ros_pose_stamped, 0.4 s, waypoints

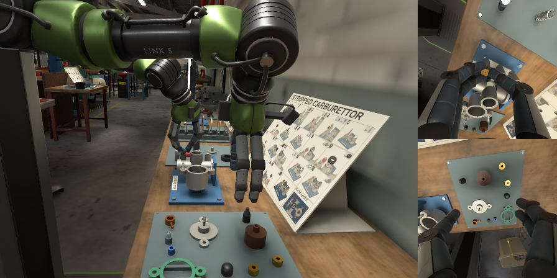R 480 -248 147, 0 0 -100, 0 -100 0, 99, tips 0 -59 145, 12 57 147, -12 57 147. L 375 72 87, -1 0 -100, 92 40 -1, 2, tips 0 10 145, 12 -11 146, -12 -8 146. Base. Camera 388 -641 331, 8 96 -28, 100 -7 6
right_pose: {position: {x: 0.4804, y: -0.2478, z: 0.1468}, orientation: {x: -1.000, y: -0.001, z: -0.002, w: 0.000}}
right_gripper: {position: 0.0991}
right_thumb: {thumb_x: 0.0000, thumb_y: -0.0587, thumb_z: 0.1454}
right_index: {index_x: 0.0115, index_y: 0.0575, index_z: 0.1467}
right_middle: {middle_x: -0.0115, middle_y: 0.0575, middle_z: 0.1467}
left_pose: {position: {x: 0.3749, y: 0.0719, z: 0.0872}, orientation: {x: -0.548, y: -0.836, z: 0.001, w: 0.006}}
left_gripper: {position: 0.0024}
left_thumb: {thumb_x: 0.0000, thumb_y: 0.0099, thumb_z: 0.1447}
left_index: {index_x: 0.0115, index_y: -0.0112, index_z: 0.1463}
left_middle: {middle_x: -0.0115, middle_y: -0.0080, middle_z: 0.1459}
base: {forward: 0.0000, left: 0.0000, turn_left: 0.000}

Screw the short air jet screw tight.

right_pose: {position: {x: 0.4806, y: -0.2478, z: 0.1468}, orientation: {x: -1.000, y: -0.001, z: -0.001, w: 0.000}}
right_gripper: {position: 0.0992}
right_thumb: {thumb_x: 0.0000, thumb_y: -0.0590, thumb_z: 0.1454}
right_index: {index_x: 0.0115, index_y: 0.0576, index_z: 0.1460}
right_middle: {middle_x: -0.0115, middle_y: 0.0576, middle_z: 0.1461}
left_pose: {position: {x: 0.3746, y: 0.0701, z: 0.0878}, orientation: {x: -0.796, y: -0.606, z: 0.002, w: 0.001}}
left_gripper: {position: 0.0000}
left_thumb: {thumb_x: 0.0000, thumb_y: 0.0061, thumb_z: 0.1428}
left_index: {index_x: 0.0115, index_y: -0.0070, index_z: 0.1453}
left_middle: {middle_x: -0.0115, middle_y: -0.0059, middle_z: 0.1449}
base: {forward: 0.0001, left: 0.0001, turn_left: 0.000}
